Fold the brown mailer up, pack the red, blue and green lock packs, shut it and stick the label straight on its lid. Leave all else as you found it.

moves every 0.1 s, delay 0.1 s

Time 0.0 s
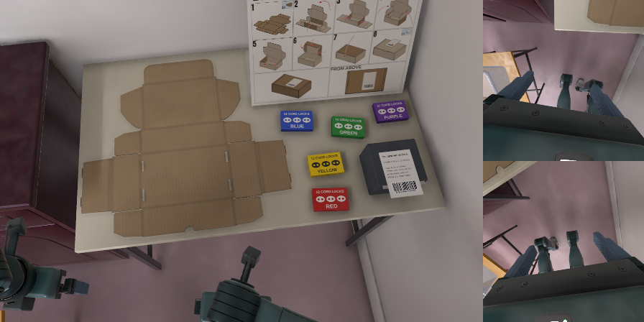C567 R497696255501600500600499492110e564652224 L409692265500600501600500493110e348649223

hold
R500498500 L500498500
R500491500e500491500 L500491500e500491500
R500483500e500482500 L500483500e500482500
R500476500e500477500 L500476500e500477500
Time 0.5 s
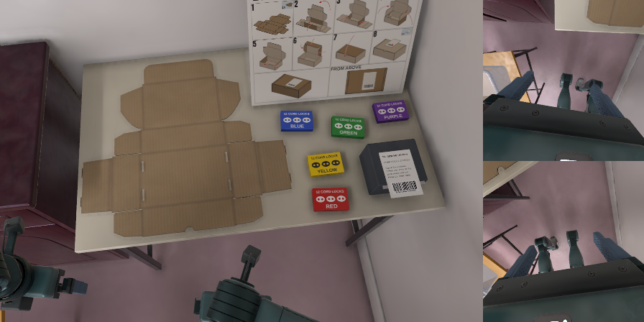C567 R497693255501600500600499492110e564651224 L409689266500600501600500493110e348648223

R500473500e499476500 L500473500e501477500
R500475500e499478500 L500475500e501478500
R500480500e500480500 L500479500e500480500
R500481500e500480500 L500481500e500480500
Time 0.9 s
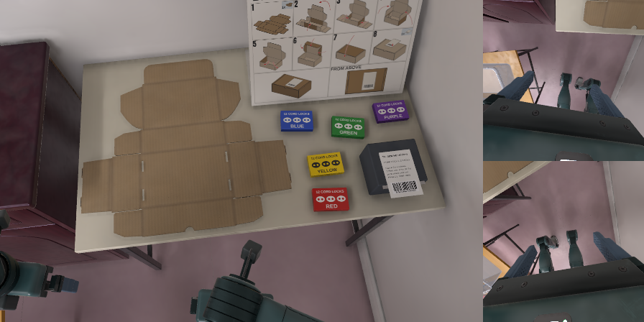C567 R497683255501600500600499492110e564641224 L409678265500600501600500493110e348638223

R500480500e500480500 L500481500e500480500
R500481500e500481500 L500482500e500480500
R500487500e501483500 L500487500e499482500
L500494500
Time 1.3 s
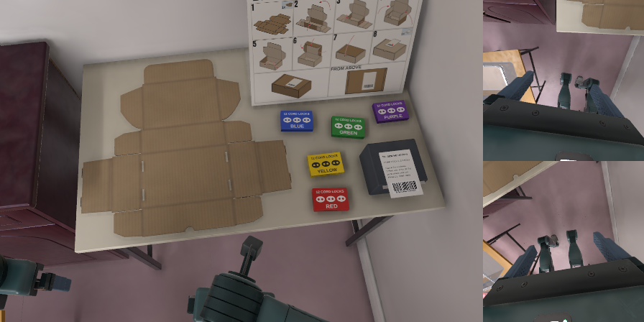C567 R497675255501600500600499492110e564633224 L409671265500600501600500493110e348629223

hold
hold
hold
hold
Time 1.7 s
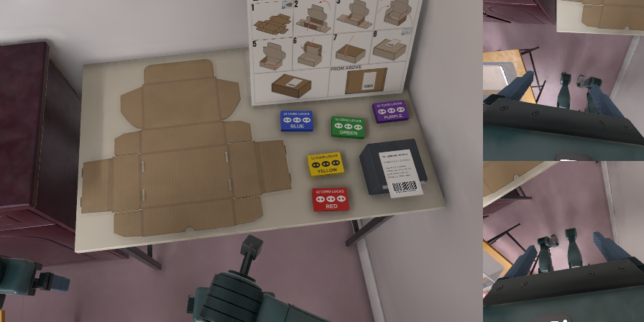C567 R497675255501600500600499492110e564631224 L409670265500600501600500493110e348627223

R500499500 B501499501
B505495510
B514489524
B524481541
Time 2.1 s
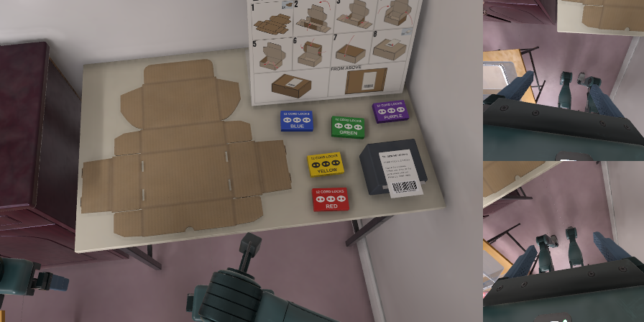C567 R496674256501600500600499494110e564631226 L409670265500600501600500495110e348627223

B532475554
B537471563
B539469567
B539470567
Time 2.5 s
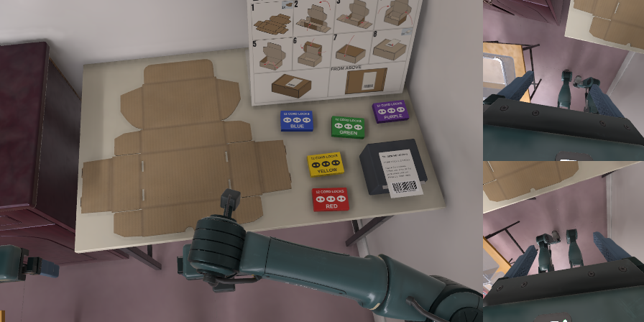C567 R491674274501600500599499510110e563631252 L403670269500600501599500511110e350627217

B536472561
B530477552
B522482538
B512490522
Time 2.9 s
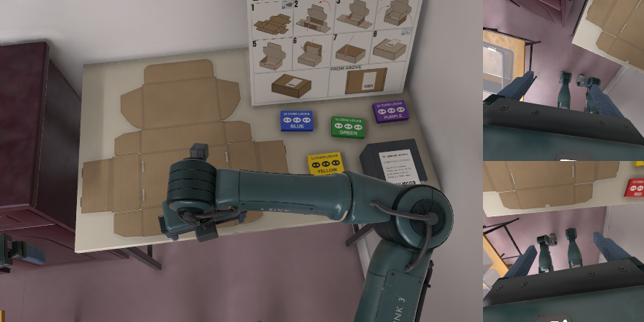C567 R483675292501600500596499527110e557631283 L397670272500600501596500528110e353627212

L500499499
hold
hold
hold
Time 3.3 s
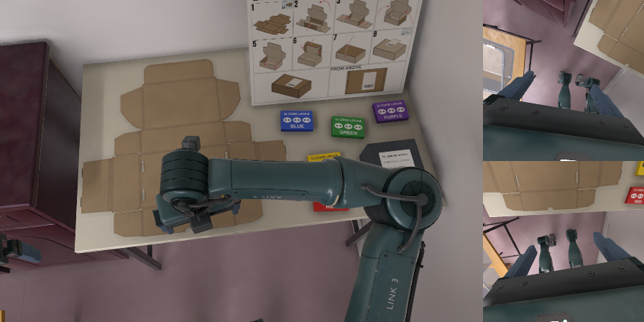C567 R481674294501600500596499529110e555631290 L396670272500600501595500530110e354627210

hold
hold
R503507509500503501490 L505508511502499499490
R507515520501505502475 L510516524504499499475
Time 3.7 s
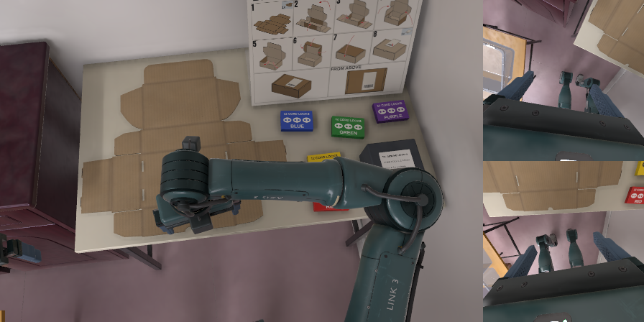C567 R481675294501600500596499529110e555631290 L396670272500600501595500530110e354627210

R510522530501508503500 L514524536505498499500
R511525534501509504472 L516528542506497498473
R512527536502510504500 L518531544507497497500
R513527537502510504474 L519531545507498498475e515508529
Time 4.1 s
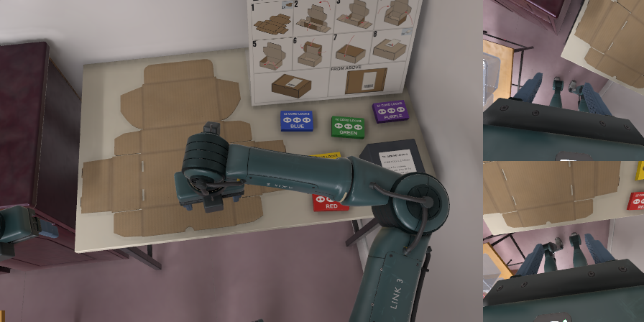C567 R485684306496600502598504518075e560636289 L402680288503600509594495533074e357629220

R513527537502510504500 L519530545507498498500
R513527537502510503477 L518530546507497498477
R512527537502510503500 L518531546507497497500
R512527537502510504478 L518531546508497497478
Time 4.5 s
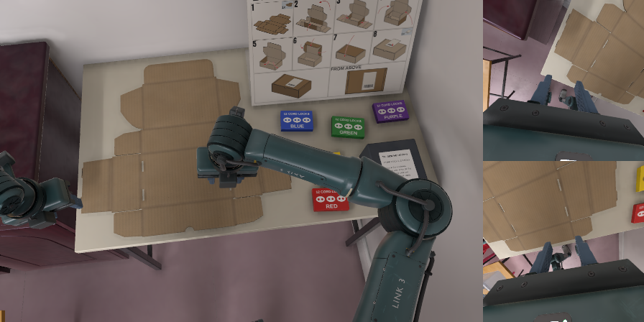C567 R491696322492600505600508503040e564643289 L410693307505598518593489535041e365634233

R513528537502510504500 L518530545508497498500
R513527536501510504479 L518530545508497498479
R512526536501510504500 L518530545508498498500e528519525
R511525534502509504486 L517528543507498498486e530519523
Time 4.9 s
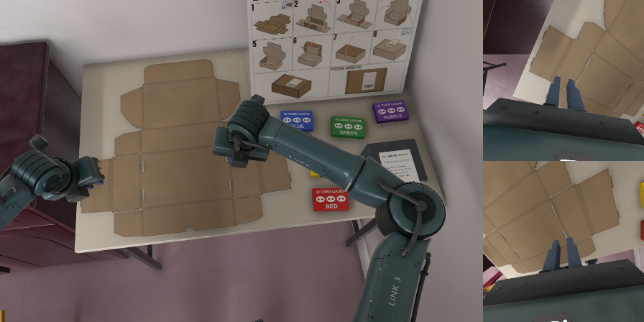C567 R496707337487599508598514489010e564649289 L418706325508596528591481538010e374643244

R510521528502508503500e496507502 L514523536506498498500e527517519
R508516521502506502500 L510517527505498498500
R504507512501503501500 L505509515
L502503505
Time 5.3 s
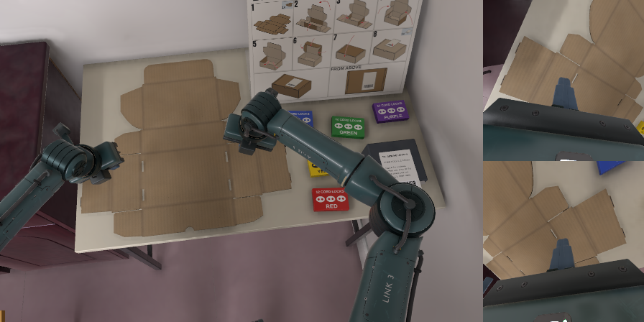C567 R500715348485598512596518480000e563653290 L423715339510593535589476538000e386650252

R499500500
hold
hold
hold
R502512499 L502511499
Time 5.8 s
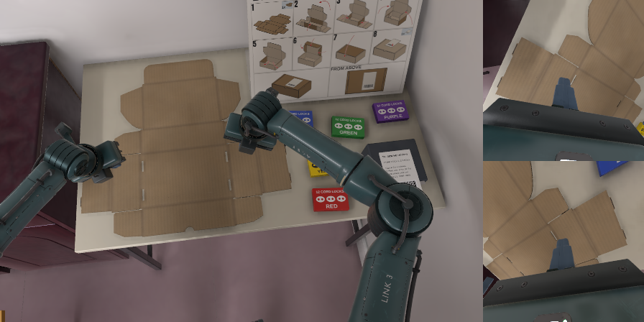C567 R500716348484598512596518479000e562653290 L423715339510593535589476538000e387651253

R504524498 L503522498
R505532497 L503530497
R504531498 L502529498
R502527499 L502526498
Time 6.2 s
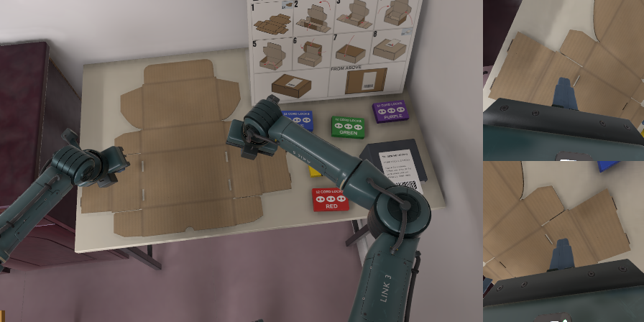C567 R501724348485598512596518479000e563656289 L424722339510593535589476539000e387655253

R501522500 L501520499
R500513500 L500511500
hold
hold
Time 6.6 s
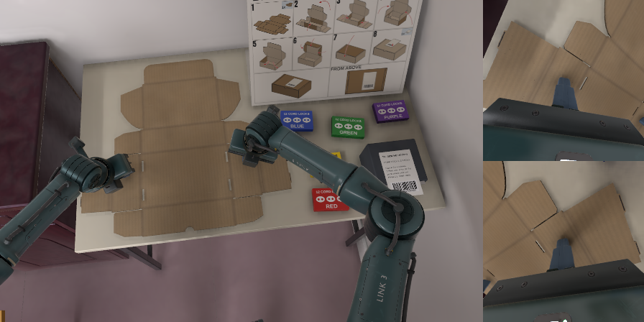C567 R502732347484598512596518480000e562660289 L425729338510593536589475538000e388659253

R500504500 L500506500
R500505499 L500505499
R499505494 L499505494
R498505487 L499505487
R497505478 L497506478e482492490
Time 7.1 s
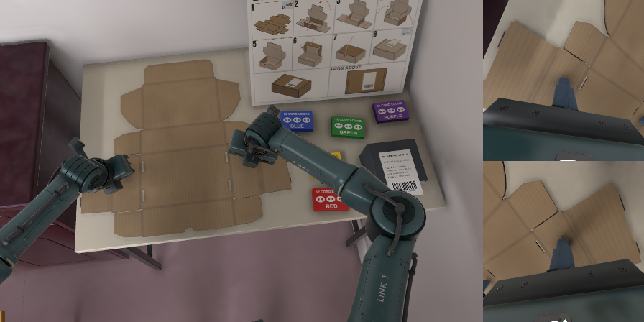C567 R502732346484598513596518480000e563660289 L425729337510593536589475538000e388659253

R497505471 L497506471
R497505468 L496506468
R497505468 L496506467
R496505468 L496506467
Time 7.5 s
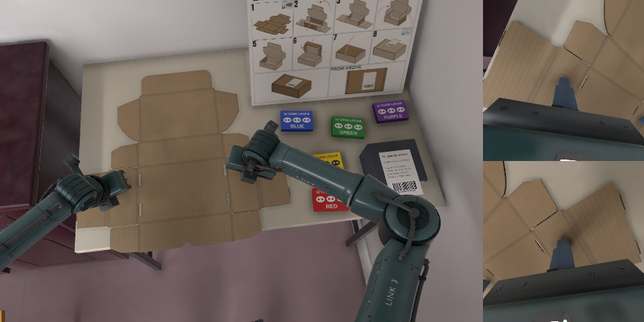C567 R501732336484598513596518480000e568660287 L423729327510592537589475538000e379655248

R496506467 L496506467
R497506467499500499500e509498495 L496506467
R497506467e507497496 L496506467
R497506467 L496506467
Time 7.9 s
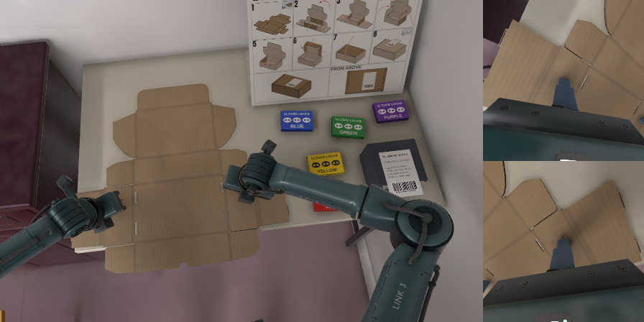C567 R499732324484598514596518480000e572659285 L422729315510592537589475538000e371653242

R497506468 L497506468
R497506473 L497506473e489497489
R498506479 L498506479
R499506487 L499506487
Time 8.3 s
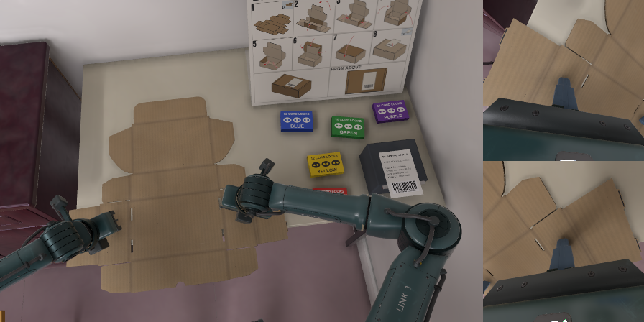C567 R498732313484598514596518480000e575658283 L421729304510592537589475538000e365651236

hold
hold
hold
R498494496499500499510 L500493497
R496484496499499499517 L501481494
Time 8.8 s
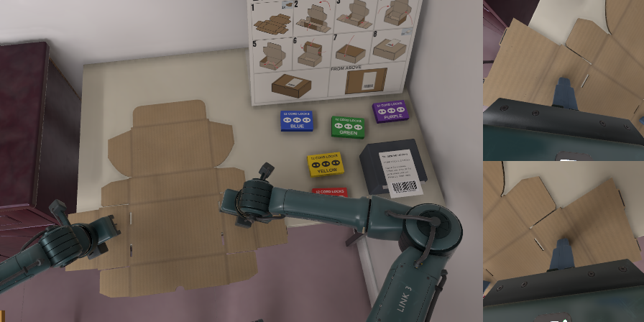C567 R498732311484598513596518480000e575659283 L421729303510592537589475538000e364651235

R490483499500497498500 L509476484499501501500
R484491500501494497522 L518480471499503501500e498486496
R481498500501493497500 L523490463498504501500e498490497
R481500500502494497521 L525498459498505502500e501494501
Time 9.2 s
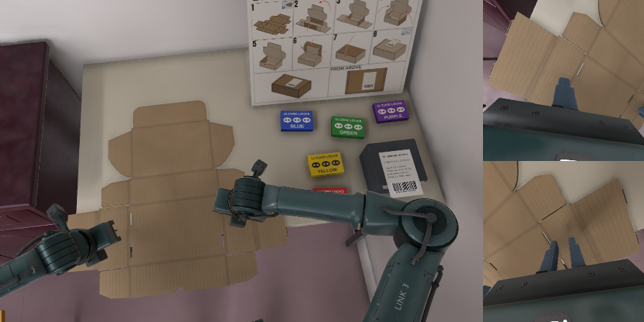C567 R494727311487598513598515484026e572657285 L424721296510593535590477537000e363646233

R482500500502494496500 L526501457498505502500
R481499499502493496520 L526501457498505502500
R481499500501493496500 L526501458498504502500
R481500500501494497520 L526503458498504502500e511503513
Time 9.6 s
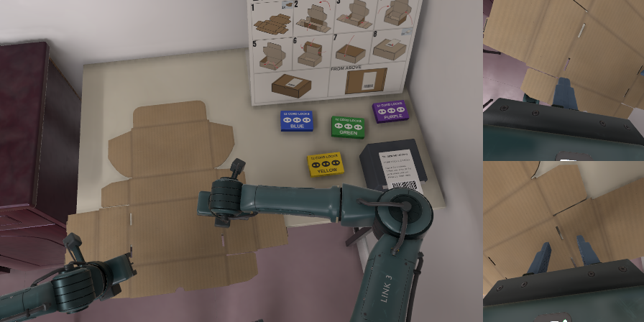C567 R486727310491599514599510494055e563656289 L435721278509594532593480531000e364645234

R481500500502494497500 L525509461500504501500e513507515
R481499500502494496520 L521518466502504501500e515516516
R481499500502493496500e485498505 L515531477506503501500e515529515
R481501500501493497516e477497506 L510541489510502501500e514539511
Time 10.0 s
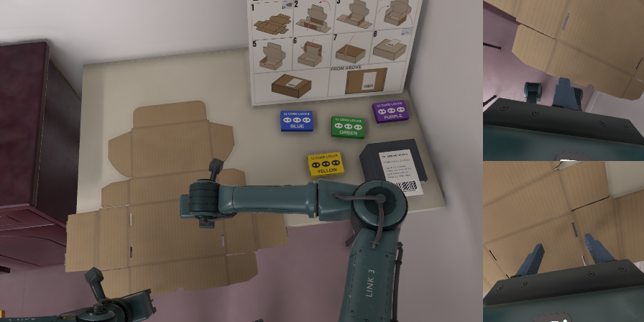C567 R478726311494599515600505503084e554656293 L445724262509594532595483526000e369649240

R483508500501495497500 L506542500512501501500e512542506
R486515500501496497500 L504535510513500501500e512537503
R493520500501497498500 L502522517512500501500e508523502
R497518501 L501509520510501501500
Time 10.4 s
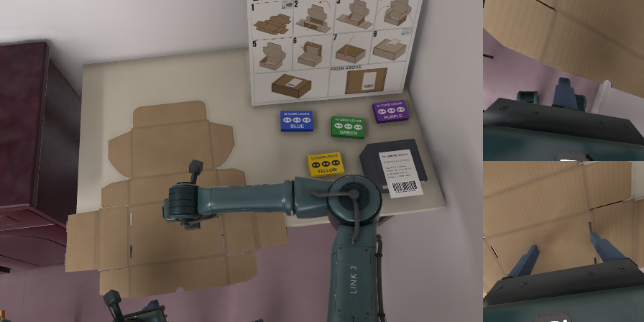C567 R471729310498599517599500511100e544657295 L448741261508588546596480522000e374665243

R499511500 L500502514
hold
hold
hold
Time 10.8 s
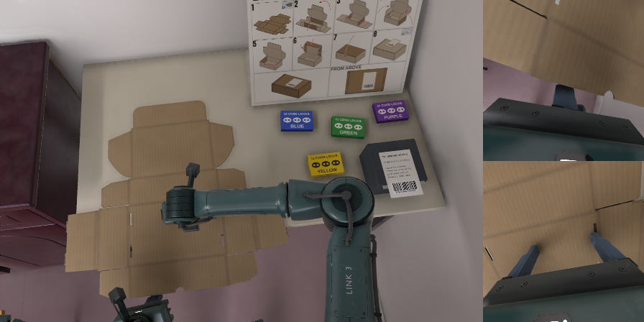C567 R470732311499598518599499513100e543658295 L448743266507584554596479519000e376667244

R500512500 L499497501
R500513500 L499492502
L499483501
L500475500e495482501
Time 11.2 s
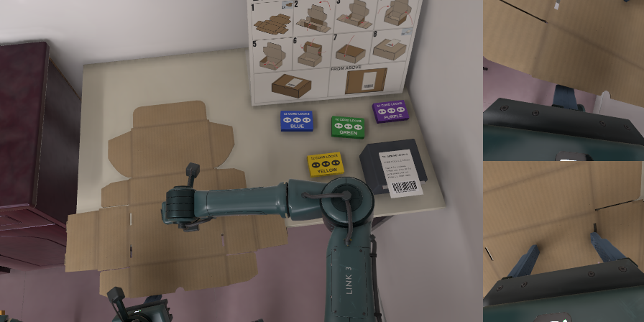C567 R470732311499598518599499513100e543658295 L448741266507584554596479519000e375666243

L500472502498501497500e491476497
L500472506496503494500e485472491
L498472510494504492500e481469485
L498471514494504492500
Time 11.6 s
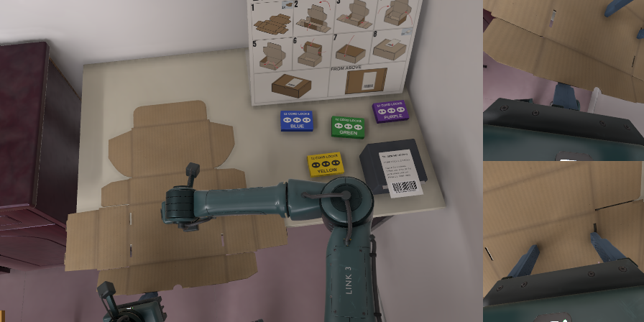C567 R470732311499598518599499512100e543658295 L448730267513586550595475517000e371658242

L498473518494503492500
L498477521494503491500
L497482524494503491500
L496486525495502492500
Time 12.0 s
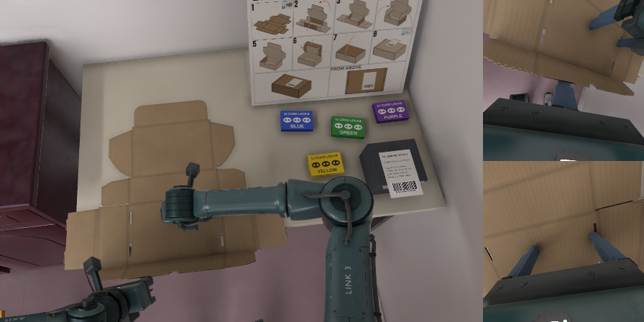C567 R470732311499598518599499511100e543658295 L447720273526588541593466515000e365646236

L496490526497501494500
L496494527499501496500e501491500
L496499526
L497503524500500499500
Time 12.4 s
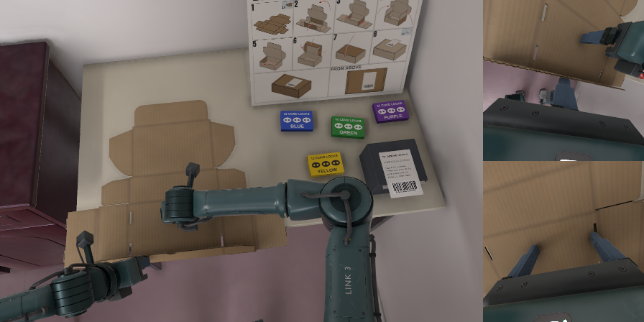C567 R470732311499598518599499511100e542658295 L446716283533587536590460514000e364641234

L497506520
L497508517
L498508514
L498507511
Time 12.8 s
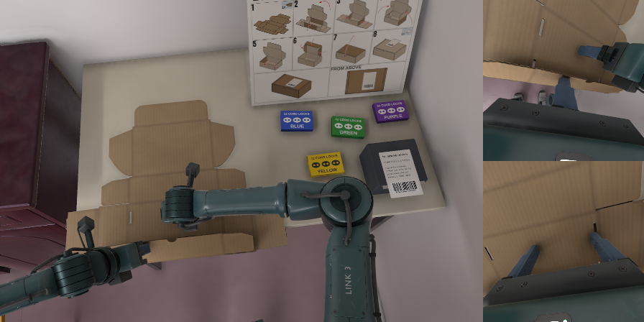C567 R470732311499598518599499511100e542658295 L445718289534587536590459514000e365642235

hold
L499502504
L500499499
L500495494
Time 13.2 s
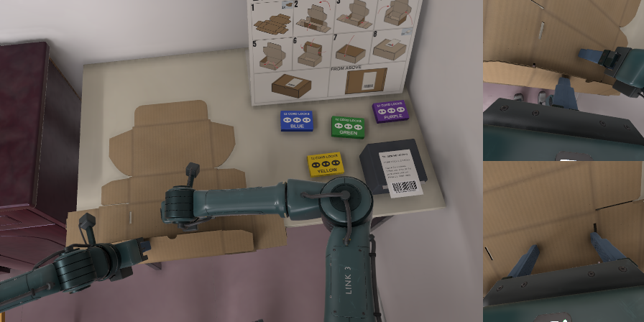C567 R470732311499598518599499511100e542658295 L445719290534587536590459515000e366643236

L501491489
L502489487500500502514
L502486492500499505500
L502485498500499508522e510482507
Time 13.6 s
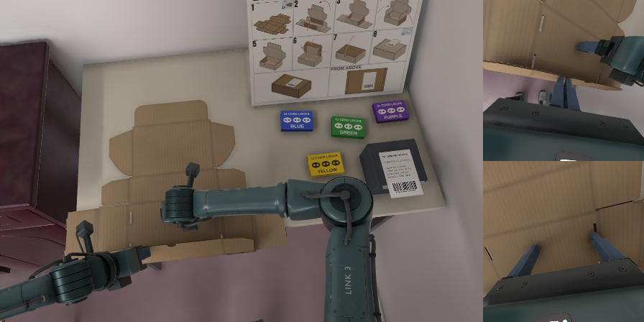C567 R470732311499598518599499511100e542658295 L446714285532588536591461514007e365641235

L502485503499499509500e514480510
L502487504499499508500e514482509
L501492503499499505500
hold
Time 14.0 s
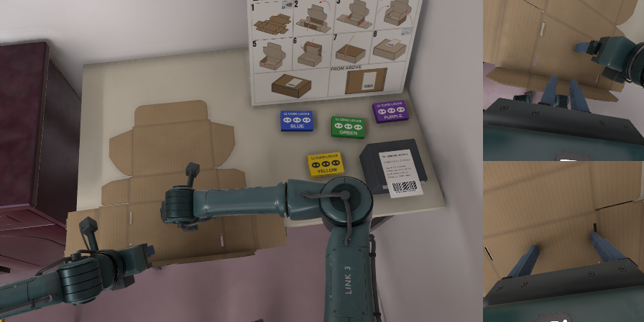C567 R470732311499598518599499511100e542658295 L447708285521591536595472516025e369634238

hold
L499502501500500500500
hold
hold
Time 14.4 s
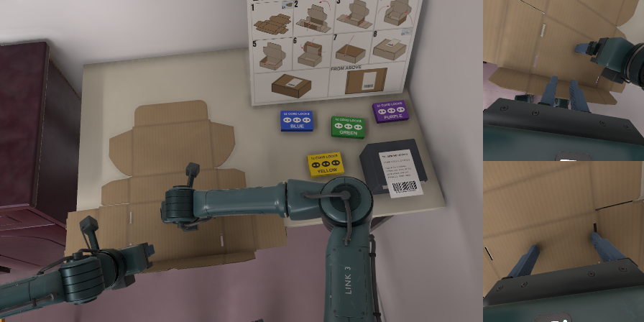C567 R470732311499598518599499511100e543658295 L447708285520591536595473517025e370633238

hold
hold
L500501502
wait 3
R502499502
R505485505498501502500
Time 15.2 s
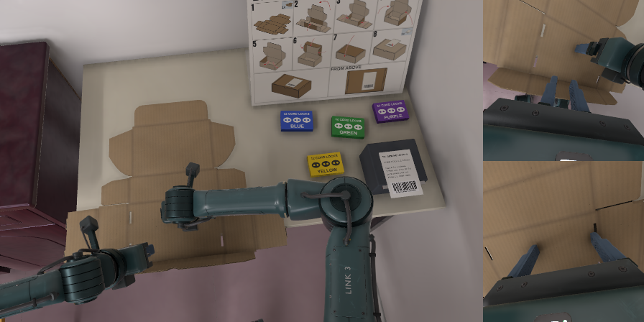C567 R470732311499598518599499511100e543658295 L447708285520591536595473517025e370633238

R511470510495511507500
R516463513491523513504 L500500500
R521471515487532517500
R522479515485537520500 L500502501500500501508
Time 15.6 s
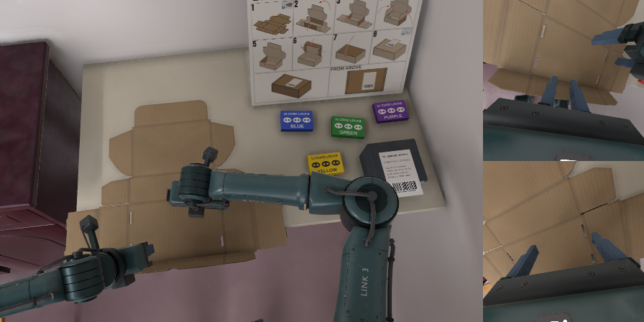C567 R475720315489599510599512489104e551655294 L447708286520591536595473517025e370633238

R523484515484539520500 L503506501500501504500
R523484515484540520504 L506511502500502507517
R523484515484540520500 L508515503499502509500
R522485515483539520500e537503477 L508516504499502510511
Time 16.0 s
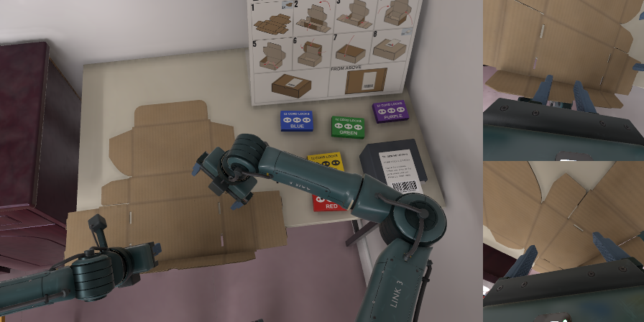C567 R484713322464593501569528434108e568657287 L448711286515592535597479515043e374633241

R521486515481538520500e529502480 L509516504500503511500
R519488517478536519500e523504482 L508517504500503510509
R515493518473532519500e513507489 L507518503500502509500
R511496520468528519500 L506518503500501507506
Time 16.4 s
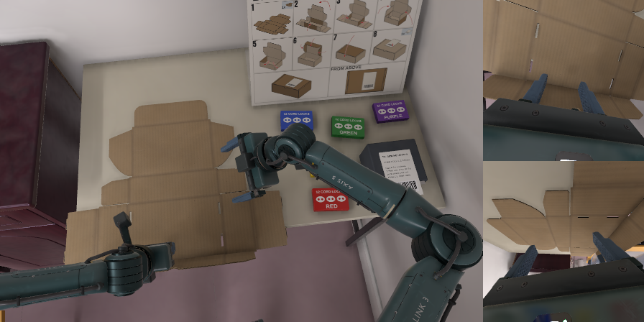C567 R493708328440580502517515403108e581658278 L452718288502594534599494512061e384634249

R508498521465525519500 L504519502500501505500
R507498520464523519500 L502518501500501503503
R507500520463522519500 L500517500
R507500521463522519500 L500513500e504506503
